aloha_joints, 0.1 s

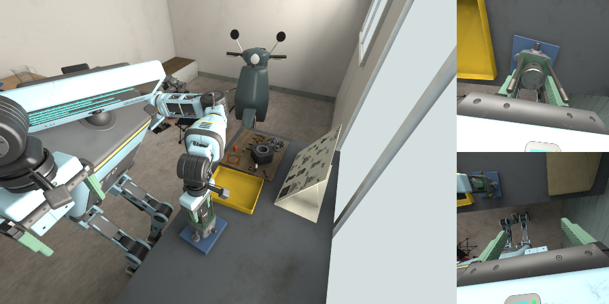R joints 27 131 46 116 -37 98 -130, 336 -272 1125, 0 0 -100, 0 -100 0, 110. L joints 133 6 -93 90 100 -89 72, 472 -46 880, 0 0 -100, -22 -98 0, 53. Torso joints 303. Base. Camera 677 -371 1484, -24 70 -67, 95 33 0
[2.330, 0.100, -1.617, 1.572, 1.739, -1.546, 1.250, 0.48, 0.478, 2.282, 0.810, 2.022, -0.650, 1.711, -2.274, 1.00, 0.303, 0.000, 0.000, 0.000]

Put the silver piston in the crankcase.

[2.330, 0.100, -1.617, 1.573, 1.739, -1.546, 1.250, 0.54, 0.479, 2.282, 0.810, 2.022, -0.650, 1.711, -2.274, 1.00, 0.303, 0.000, 0.000, 0.000]
